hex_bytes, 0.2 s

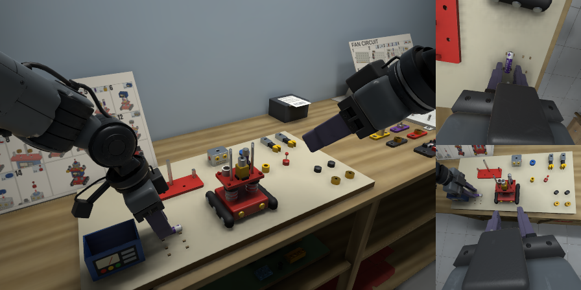R 148 177 348, -44 71 55, 78 0 63, 38. L -127 376 381, 23 97 12, 45 0 -89, 27. Base. Camera 430, -2 47 88, 100 4 0

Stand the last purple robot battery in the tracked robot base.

8008008008008008009867DF7FA8837FC80080EB65800800800
